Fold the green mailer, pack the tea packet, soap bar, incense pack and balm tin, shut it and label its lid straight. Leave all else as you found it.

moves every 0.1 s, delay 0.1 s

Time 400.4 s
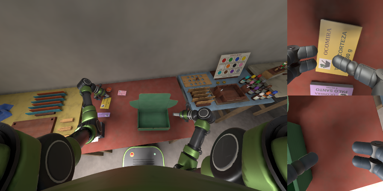C558 R578691325504594534600499491047t500468629i512531630m488531630e551653231 L415704369497600505600503502020t500505629i512469631m488467633e433644286

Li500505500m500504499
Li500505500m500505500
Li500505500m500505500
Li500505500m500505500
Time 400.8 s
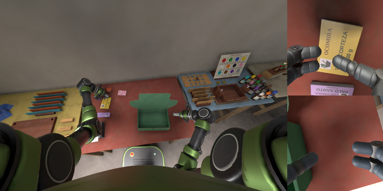C558 R578691325504594534600499491047t500468629i512531630m488531630e551653231 L415704369497600505600503502014t500505630i512475631m488472630e433644286

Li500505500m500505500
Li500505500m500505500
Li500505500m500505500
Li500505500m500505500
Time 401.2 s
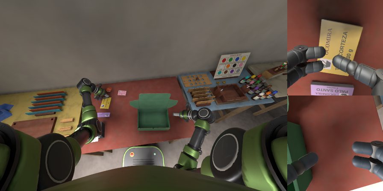C558 R578691325504594534600499491047t500468629i512531630m488531630e551653231 L415704369497600505600503502010t500505630i512479631m488477630e433644286

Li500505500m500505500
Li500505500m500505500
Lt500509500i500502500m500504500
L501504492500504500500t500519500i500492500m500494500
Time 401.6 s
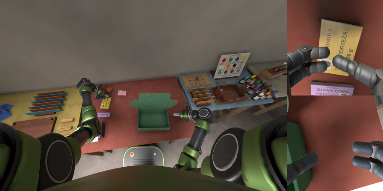C558 R578691325504594534600499491047t500468629i512531630m488531630e551653231 L415704369497600505600503502004t500505630i512485631m488483630e433644286

L503509485500508500500t500524500i500483500m500485500
L503509484500508500500t500528510i500476510m500477510
Lt500525515i500474516m500474516
Lt500525514i500473514m500473514
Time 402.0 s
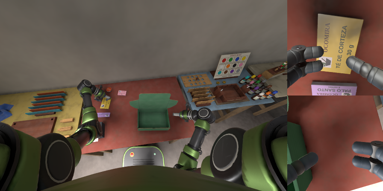C558 R578691325504594534600499491047t500468629i512531630m488531630e551653231 L416707365498600505600502495048t500533635i512468636m488468636e434646284

Lt500517507
Lt500513503i500490502m500490502
Lt500507500i500496500
Lt500504500m500498500
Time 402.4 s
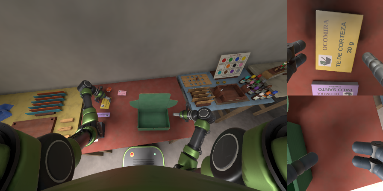C558 R578691325504594534600499491047t500468629i512531630m488531630e551653231 L416707365498600505600503494090t500553645i512446647m488446647e434646284

hold
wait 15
L500500499
L500509499
L500519499
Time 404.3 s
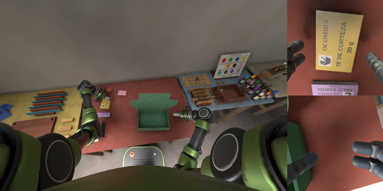C558 R578691325504594534600499491047t500468629i512531630m488531630e551653231 L416707365498600505600503494096t500557645i512444647m488444647e434646284

L500523499
L500521499
L500514500
hold
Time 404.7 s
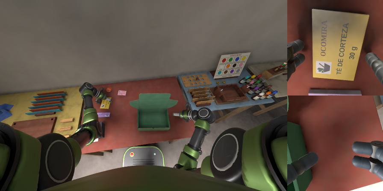C558 R578691325504594534600499491047t500468629i512531630m488531630e551653231 L416714365498600505600503494096t500557645i512444647m488444647e433645285

hold
hold
hold
Lt500495500i500504500m500505500
hold
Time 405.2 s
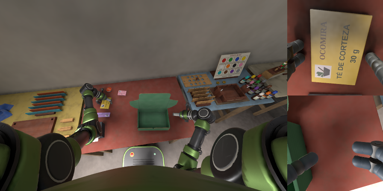C558 R578691325504594534600499491047t500468629i512531630m488531630e551653231 L416715365498600505600502494096t500557645i512445647m488445647e433645285

Lt500495500i500505500m500505500
Lt500494500i500505500m500505500
Lt500494500i500505500m500505500
Lt500494500i500505500m500505500
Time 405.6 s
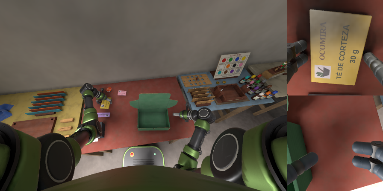C558 R578691325504594534600499491047t500468629i512531630m488531630e550653231 L416715365498600505600502494086t500553645i512450647m488450647e433645285

Lt500494501i500505500m500505500
Lt500494500i500505499m500505499
Lt500494499i500505497m500505497
L500501498t500498500i500501500m500501500
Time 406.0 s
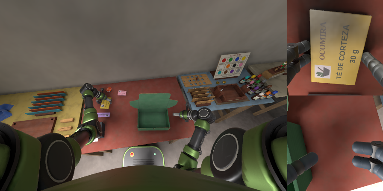C558 R578691325504594534600499491047t500468629i512531630m488531630e550653231 L416715365498600505600502494077t500550645i512455646m488455646e433645285

Lt500495501i500502501m500502501
Lt500492501i500505502m500505502
Lt500489501i500507501m500508501
Lt500490500i500507500
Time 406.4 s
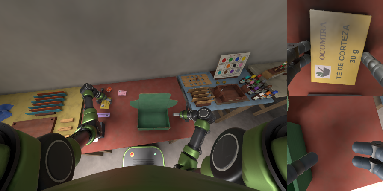C558 R578691325504594534600499491047t500468629i512531630m488531630e550653231 L416715365498600505600502495076t500548645i512456647m488456647e433645285

Lt500489500i500507500m500508500
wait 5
L500490499
L500480499
L500470499
L501468499
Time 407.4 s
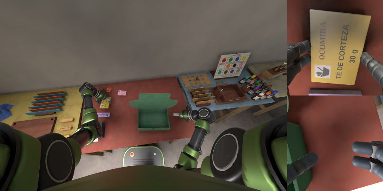C558 R578691325504594534600499491047t500468629i512531630m488531630e551653231 L416712365498600505600502494075t500548645i512456647m488456647e433645284

L501476499
hold
hold
hold
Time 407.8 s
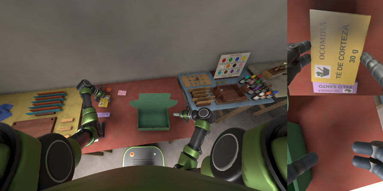C558 R578691325504594534600499491047t500468629i512531630m488531630e550653231 L416705365498600505600503494075t500548645i512456647m488456647e434646284

hold
hold
L517494484
L533490470
L547487458
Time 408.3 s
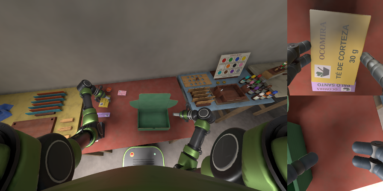C558 R578691325504594534600499491047t500468629i512531630m488531630e551653231 L419704363498600505600503495075t500548645i512456647m488456647e435646282

L551486456
L552486456
L552487457
L551487457
